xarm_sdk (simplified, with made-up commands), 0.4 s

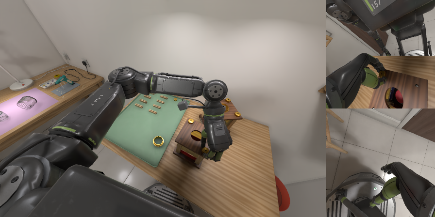R -63 -312 445, 37 52 -77, -37 -67 -64, 96, tips 15 -12 123, 21 106 124, 4 106 125, -13 107 122, -28 104 102. L 296 -75 1017, -1 0 -100, 87 50 0, 19, tips 15 -31 124, 24 -63 126, 6 -66 126, -10 -40 66, -21 -39 59. Base. Head 19 48. Camera 94 24 1424, 63 22 -74, 32 -95 0
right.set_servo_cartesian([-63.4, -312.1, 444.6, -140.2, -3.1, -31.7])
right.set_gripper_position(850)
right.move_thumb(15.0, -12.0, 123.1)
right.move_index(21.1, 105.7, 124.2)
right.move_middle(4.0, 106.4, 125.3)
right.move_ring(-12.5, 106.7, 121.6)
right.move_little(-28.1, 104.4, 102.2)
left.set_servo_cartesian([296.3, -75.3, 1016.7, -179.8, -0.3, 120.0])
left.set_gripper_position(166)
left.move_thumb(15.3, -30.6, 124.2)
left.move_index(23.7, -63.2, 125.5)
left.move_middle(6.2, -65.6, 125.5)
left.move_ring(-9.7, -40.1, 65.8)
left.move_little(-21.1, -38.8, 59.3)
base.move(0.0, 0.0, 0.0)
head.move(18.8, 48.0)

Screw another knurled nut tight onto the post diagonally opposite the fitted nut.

right.set_servo_cartesian([-63.5, -312.0, 444.6, -140.3, -3.2, -31.7])
right.move_index(21.1, 105.6, 124.3)
right.move_ring(-12.6, 106.7, 121.6)
left.set_servo_cartesian([296.4, -75.1, 1016.4, -179.9, -0.4, 112.7])
left.set_gripper_position(2)
left.move_thumb(18.5, -60.1, 111.5)
left.move_index(21.6, -47.4, 119.9)
left.move_middle(5.2, -48.3, 117.7)
left.move_ring(-9.7, -40.1, 60.8)
left.move_little(-20.2, -39.2, 55.8)
base.move(0.1, 0.0, 0.0)
